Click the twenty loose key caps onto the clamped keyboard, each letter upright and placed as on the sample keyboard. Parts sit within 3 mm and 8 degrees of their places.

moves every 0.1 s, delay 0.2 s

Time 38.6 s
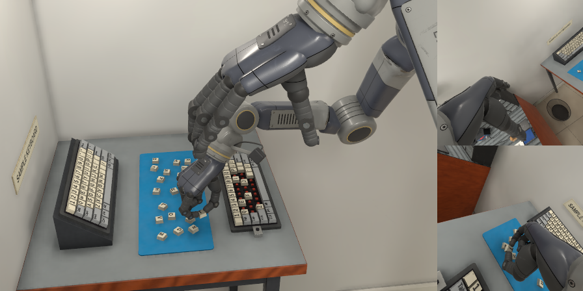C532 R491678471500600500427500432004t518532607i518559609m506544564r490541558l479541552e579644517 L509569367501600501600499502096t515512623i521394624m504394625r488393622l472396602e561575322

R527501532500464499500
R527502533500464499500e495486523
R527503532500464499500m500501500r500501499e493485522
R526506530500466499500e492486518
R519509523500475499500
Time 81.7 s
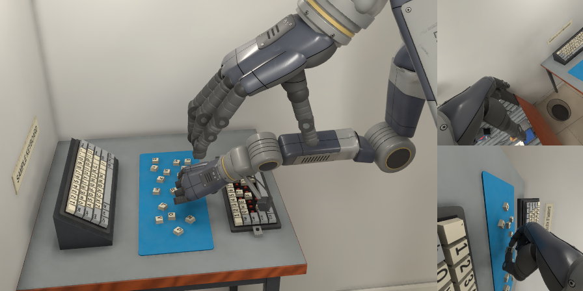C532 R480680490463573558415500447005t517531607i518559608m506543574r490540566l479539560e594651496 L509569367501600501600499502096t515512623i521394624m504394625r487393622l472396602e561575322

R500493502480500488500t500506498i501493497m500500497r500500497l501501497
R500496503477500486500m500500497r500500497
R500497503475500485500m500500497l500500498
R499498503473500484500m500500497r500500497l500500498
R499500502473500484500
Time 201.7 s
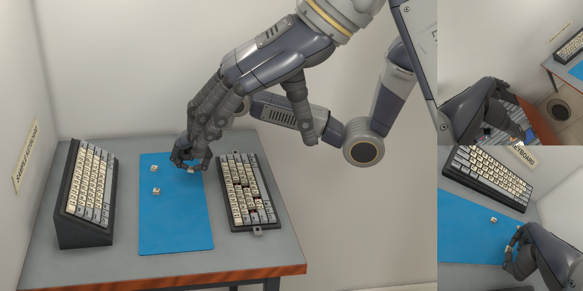C532 R485678511500600500406500535004t518532607i518559608m507544566r491540559l479540553e586650494 L509569367501600500600499502096t515512623i521394624m504394625r488393622l472396602e561575322

R540500479500534500500m500501498r499501499l500501499
R540501478500534500500
R540502478500534499500
R539504478500534499500r500502499l500501500
R537506480500532499500
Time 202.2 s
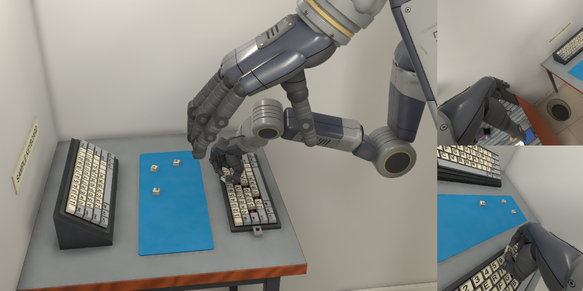C532 R506678499499600500446500584005t518532607i518559608m507545563r490541557l479541551e595651491 L509569367501600500600499502096t515512623i521394624m504394625r487393622l472396602e561575322

R528510485500523499500
R518512491500514499500
R509508497500507499500
hold
hold
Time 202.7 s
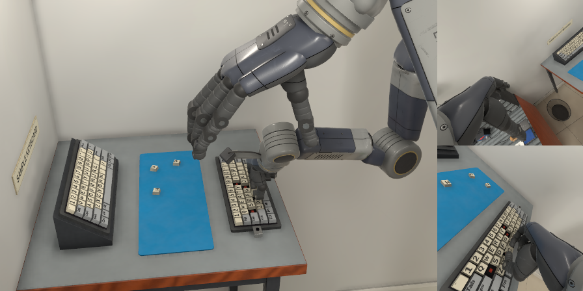C532 R521682491499600501486499599005t518532607i518559608m507545563r490543556l478542551e596652491 L509569367501600501600499502096t515512623i521394624m504394625r487393622l472396602e561575322

R501500500
hold
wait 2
R500500501
R500501502500499500500
R500502502
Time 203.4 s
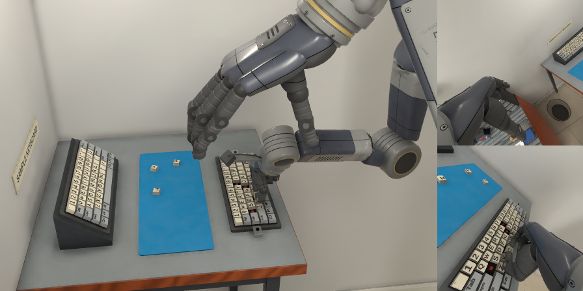C532 R521682491500600500487500599005t518532607i518559608m507545563r490543556l478542551e596651491 L509569367501600501600499502096t515512623i521394624m504394625r488393622l472396602e561575322

R501502501
hold
hold
R501500501
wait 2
Rt500503498i501496498
Rt501500500i500499500
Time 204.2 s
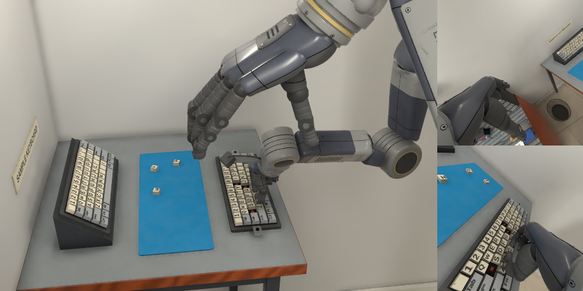C532 R521683491500600501486499599005t518532607i518559608m507545563r490543556l478542551e596652491 L509569367501600501600499502096t515512623i521394624m504394625r487393622l472396602e561575322

Rt500498500i500502500
Rt500497500i500503500
Rt499495501i499506500m500500501
Rt499498500m500499505r500499502l500498504
Rm500498507r500498506l500499503
Rm500498508r500498504l501498506
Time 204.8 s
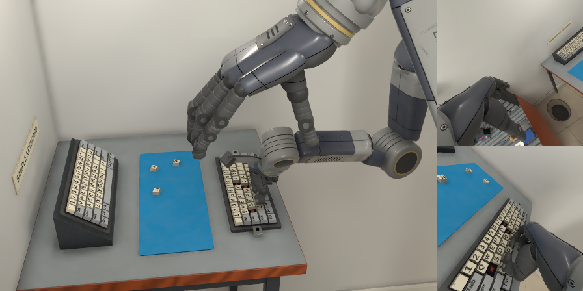C532 R521683491500600501486499599011t518528607i518563608m507545563r490543556l478542551e596652491 L509569367501600501600499502096t515512623i521394624m504394625r487393622l472396602e561575322

R501498500498500500500m500500506r500498506l501499504
R502495499497500500500m499501504r500499505l501499504
R503495494496500500500l500500502
R505498487494500499500l500500502
R505502487495500499500m500500501r500500501
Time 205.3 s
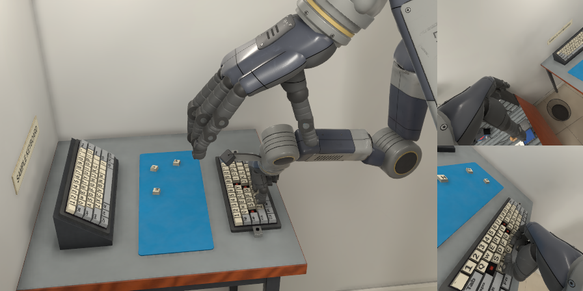C532 R521682490500600498486502599011t517529607i517565608m506544573r490540564l479539558e596652491 L509569367501600501600499502096t515512623i521394624m504394625r487393622l472396602e561575322

R504506494
R502508499499500500500
R501508501
R501508500
R501507500
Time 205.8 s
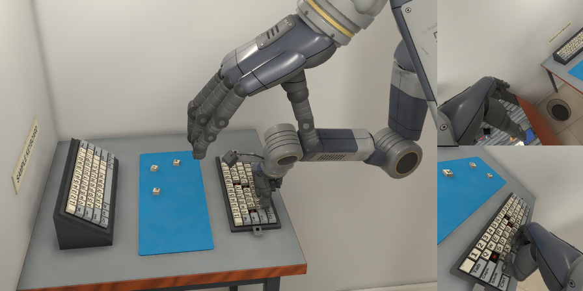C532 R523684486501600492487508599011t517529607i518565607m506543574r490540566l479539560e597651491 L509569367501600501600499502096t515512623i521394624m504394625r488393622l472396602e561575322

R501502499500499499500
R501493499502499499500i499502503
R498488501503498500500
R492487505505496501500i500500501
R482490512505491501500i500499500
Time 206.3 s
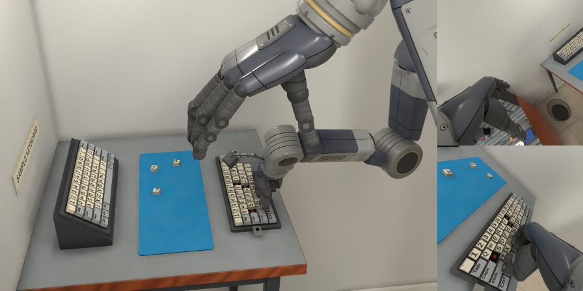C532 R522682486501600495486505599011t517529607i517566608m506544574r490540566l479539560e596652490 L509570367501600501600499502096t515512623i521394624m504394625r488393622l472396602e561575322

R468493521502484501500i500499499
R458496528500479500500
R455497529500477500500
R454498529500477501500
R454498530500477501500e479495511
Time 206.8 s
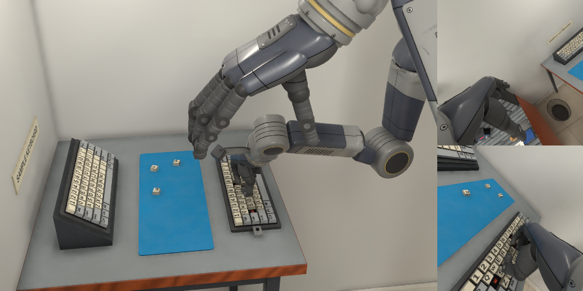C532 R507678495501600500460501592011t517529607i517565608m506544574r490540566l479539560e589651491 L509569367501600501600499502096t515512623i521394624m504394625r488393622l472396602e561575322

R455498530500477501500
R455499530500477501500
R455501529500477501500
R454502529500477501500
R454504528499477501500
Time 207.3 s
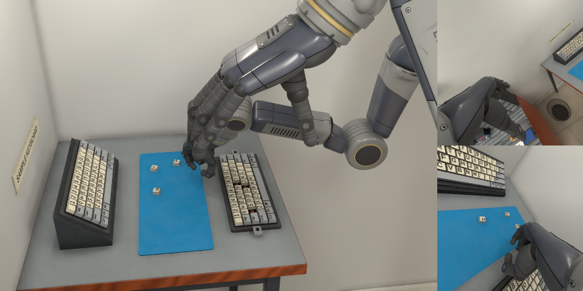C532 R481678511501600500425501566011t517529607i517565608m506544574r490540566l479539560e575647497 L509569367501600501600499502096t515512623i521394624m504394625r488393622l472396602e561575322

R455506528499477501500
R464510524500481501500
R477515517500488502500
R488516509500494502500
R496513503
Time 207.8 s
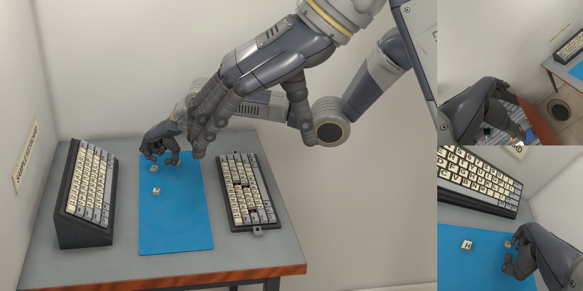C532 R458682524502600500405501533011t517529607i517565608m506544574r490540566l479539560e559637506 L509569367501600500600499502096t515512623i521394624m504394625r487393622l472396602e561575322

R500508499
hold
hold
hold
R501499499500498500500t500504500i500496500
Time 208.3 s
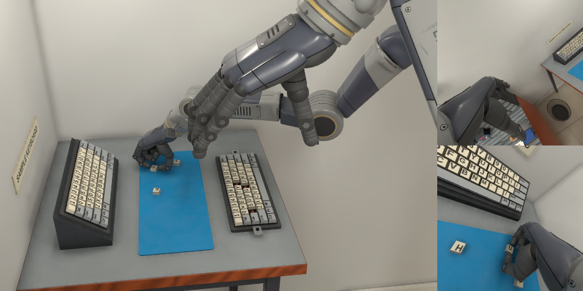C532 R456687525500600500404500530011t517529607i517565608m506544574r490540566l479539560e558636506 L509569367501600500600499502096t515512623i521394624m504394625r488393622l472396602e561575322

R502498498500496500500t500505500i500495500
R502498498i501495500
Ri501495500
Ri501495500
Rt501498499i500499499
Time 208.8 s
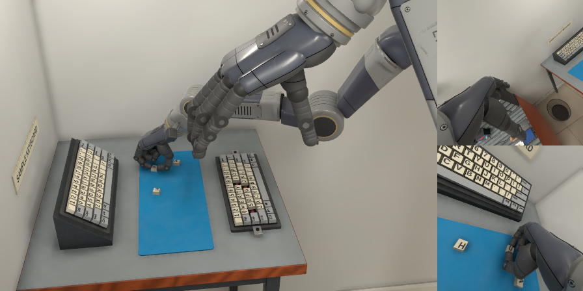C532 R456687525500600500404500526004t517533607i518561608m506544574r490540566l479539560e559637506 L509569367501600500600499502096t515512623i521394624m504394625r488393622l472396602e561575322

Rt501501498i500497498m500500499r500500499l500500499
Rt501504497i501496497m500500497r500500497l501500497
R501495501t501505497
R502489500t500507497i501494497m500500497r500500497
R508483498500498500500i501493497m500500497r500500497l501500497
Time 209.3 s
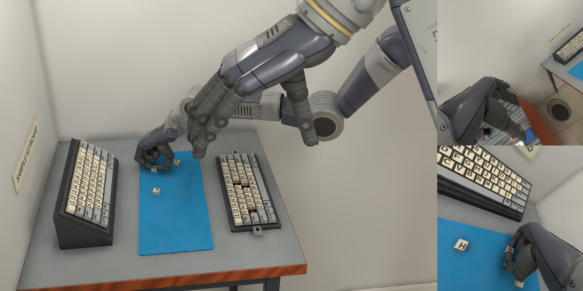C532 R456687525500600500404500526004t518532606i519560608m506544572r490540563l479539557e559637506 L509569367501600500600499502096t515512623i521394624m504394625r488393622l472396602e561575322

R517480494499496500500m500500497
R532483488499493500500t500506497m500500497r500500497
R545489484500491500500m500500497r500500497l500500498
R552495481500489499500
R554498480500488499500m500500497r499501498l500501498
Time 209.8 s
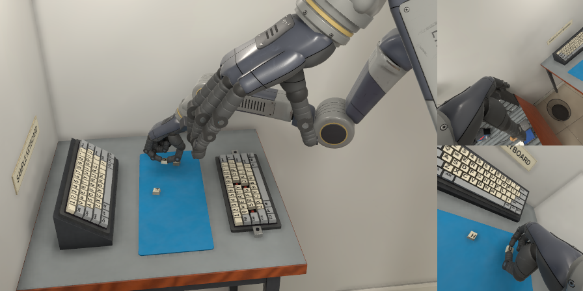C532 R469678520500600500401500517004t518533607i519559608m506544567r491540559l479539554e570643504 L509569367501600500600499502096t515512623i521394624m504394625r488393622l472396602e561575322

R554500479500488500500
R554502479500488500500
R554504480499489499500m500501498r500501499l500501499
R550506482499489499500
R537509487500492499500
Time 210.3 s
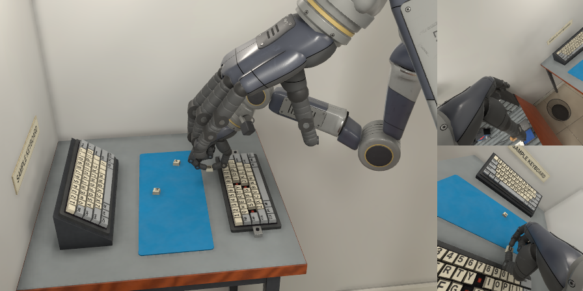C532 R498678509499600500400499496004t518533607i519559608m506544564r490541557l479540552e595651494 L509569367501600500600499502096t515512623i521394624m504394625r487393622l472396602e561575322

R523512492500495499500r500501499l500501499
R511509496
hold
Rr499502499
hold
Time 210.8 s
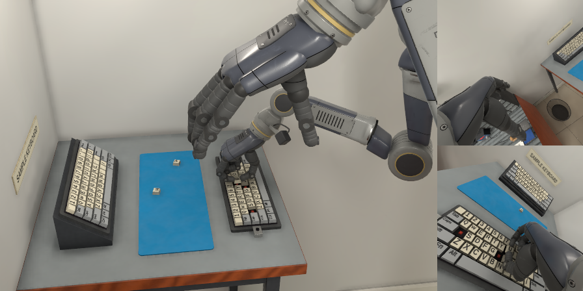C532 R509682505500600500401500487005t518533607i519559608m506545563r490542556l478542551e605651488 L509569367501600500600499502096t515512623i521394624m504394625r488393622l472396602e561575322

hold
R501501501500501500500
R501502501500503500500
R501503500
R501503500
hold
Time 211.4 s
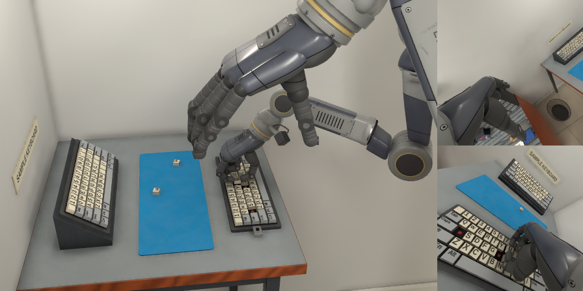C532 R509683505501600500401501490005t518533607i519559608m506545563r489543555l478542551e605651488 L509569367501600500600499502096t515512623i521394624m504394625r487393622l472396602e561575322

hold
hold
Rt500503499i500496498
Rt500499500i500499500
Rt500498500i500502500
Rt500497501i500503500
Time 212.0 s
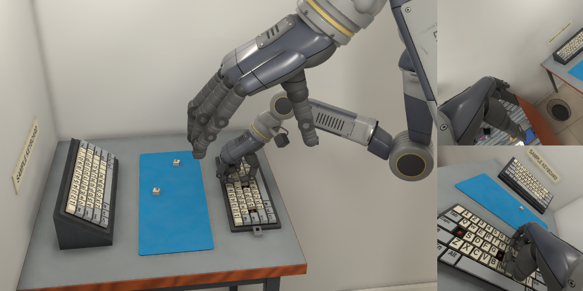C532 R509684505501600500401501490005t518532607i518559608m506545563r489543555l478542551e605651488 L509569367501600500600499502096t515512623i521394624m504394625r487393622l472396602e561575322

Rt500496501i500505500
Rt500498500i499505500m500499504r500499502l500499501
Rt500499499i499503500m500499506r500498506l501498505
Rm500500506r500499505l500499504
R501498500m500500506r500499503l500499503
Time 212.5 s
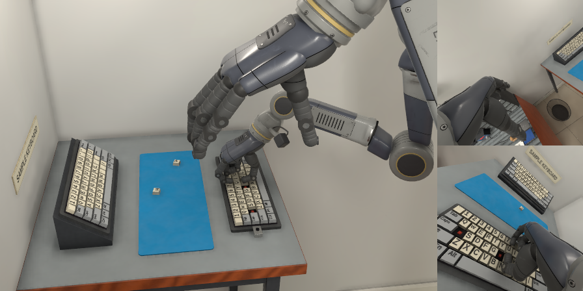C532 R509684505501600500401501490011t518528607i518565608m506544565r490543556l478541551e605651488 L509569367501600500600499502096t515512623i521394624m504394625r488393622l472396602e561575322

R503495501500500498500r500500502l500500502
R508495503500500496500m500499504r500500502
R515498505500500495500m500500502r500500502l501500502
R515502505501500495500m500500502r500500502
R508506502r500500502l500500502
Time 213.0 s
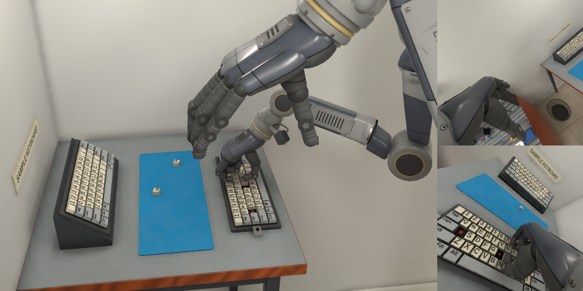C532 R511682506504600500401504490011t518528606i517565608m506543573r490542562l478540556e605651488 L509569367501600500600499502096t515512623i521394624m504394625r487393622l472396602e561575322

R502508500r500500502l500500502
R501509500
R502510500r500499501
Rl501499501
R503503500499500499500i499502503r500499501
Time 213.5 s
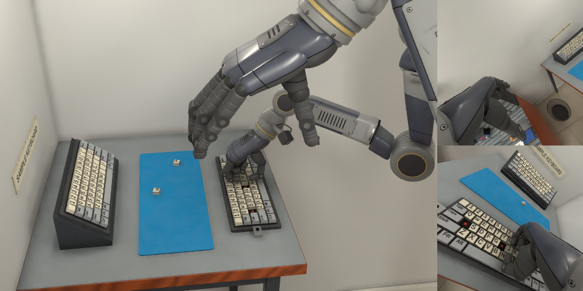C532 R514684507507600501401507490010t518528606i518564606m506543574r490541565l478540559e606651487 L509569367501600501600499502096t515512623i521394624m504394625r488393622l472396602e561575322

R503494500499500501500i499503504
R499488500500500503500
R492485499500501505500i500501501
R478488497500502505500i500499499
R461492496500504503500
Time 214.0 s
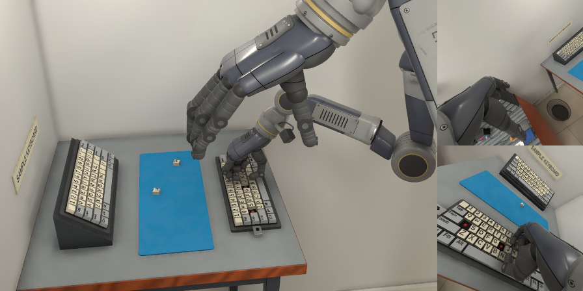C532 R513681507503600500401503490011t518528606i517566609m506543574r490540566l479539560e606651487 L509569367501600500600499502096t515512623i521394624m504394625r488393622l472396602e561575322

R450495495500505500500
R446497495500505500500
R446499494500505501500e456492523
R447500494500506501500
R448501495500506501500
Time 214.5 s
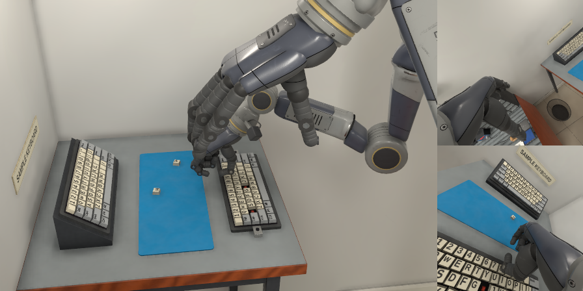C532 R489678504501600500400501498011t518528606i517565608m506543574r490540566l479539560e585650498 L509569367501600500600499502096t515512623i521394624m504394625r488393622l472396602e561575322

R448504494500505501500
R457511495500504501500
R471518497500503501500
R486519499499502501500
R496515500
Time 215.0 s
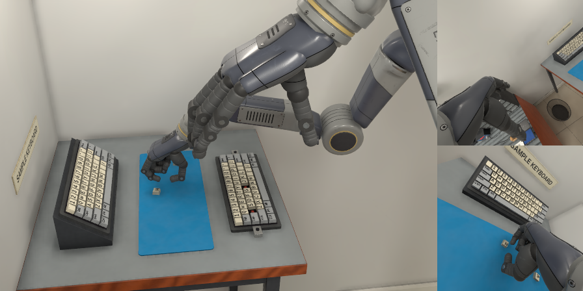C532 R462682500501600500400501507011t518528606i517565608m506543574r490540566l479539560e565641502 L509569367501600500600499502096t515512623i521394624m504394625r488393622l472396602e561575322

R501509501
hold
hold
hold
R503500500500502500500t500505500i501494500
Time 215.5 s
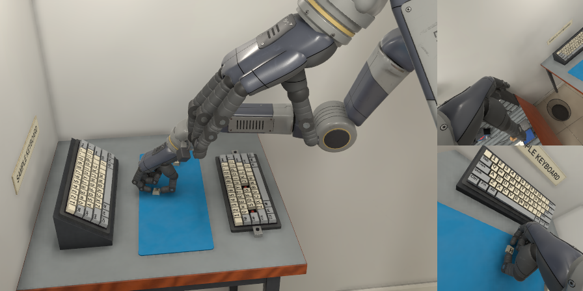C532 R460687500500600500400500508011t518528606i517565608m506543574r490540566l479539560e564641502 L509569367501600500600499502096t515512623i521394624m504394625r487393622l472396602e561575322

R504500499
R503500499500501500500i501494500
Rt500502500i501494500
Rt500498499i500498498
Rt500501498i500496497m500500499r500500499l500500498
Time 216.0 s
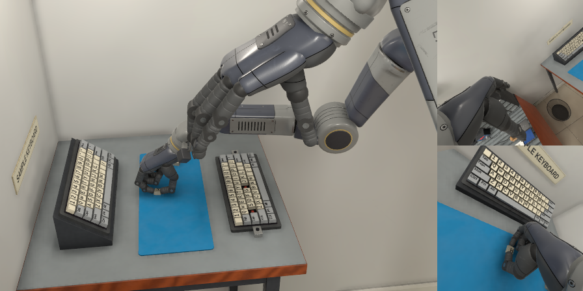C532 R461687500500600500401500510005t518532607i518560609m506543574r490540566l479539560e565642501 L509569367501600500600499502096t515512623i521394624m504394625r488393622l472396602e561575322

Rt501505497i501495496m500500497r500500497l501500497
R501498500
R501494500m500500497r500500497l501501497
R502490500m500500497r500500497
R504487501500496500500t499504497m500500497l501500498
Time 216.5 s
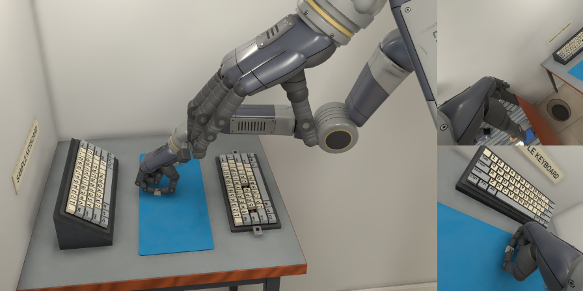C532 R461687500500600500401500510004t519532607i519559608m506543571r490540563l479539557e565642501 L509569367501600500600499502096t515512623i521394624m504394625r487393622l472396602e561575322

R507487501501489500500m500500497r500500497l500500498
R513489501500478500500
R519491501500468500500m500500497r500501497l500500498
R522492501500463500500
R522493501499461500500m500500497r500501498l500501498
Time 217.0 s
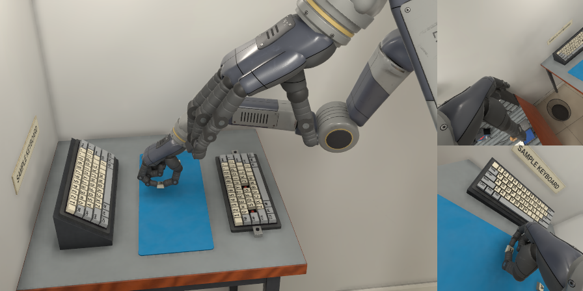C532 R465681500500600500401500486004t518532606i519560608m506544567r490540559l479540554e567642505 L509569367501600501600499502096t515512623i521394624m504394625r487393622l472396602e561575322

R522494501499461500500
R522496501500461500500
R523498501500461499500m500501499r500501499l500501499
R523498501499461499500
R522498501499461500500
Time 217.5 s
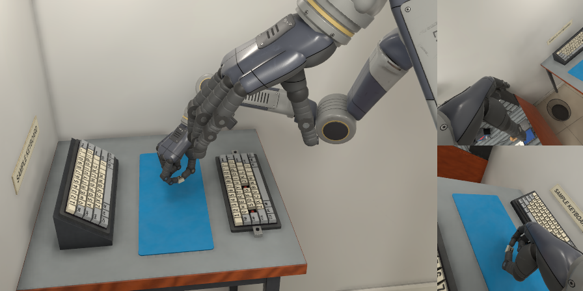C532 R476678500499600501435500424004t518532606i519560608m506544564r490541557l478541552e565639512 L509569367501600500600499502096t515512623i521394624m504394625r488393622l472396602e561575322

R522499501500461500500m500501499r499501499
R523499501500462499500
R523499501500462499500
R522500501500461500500
R522500500500461500500
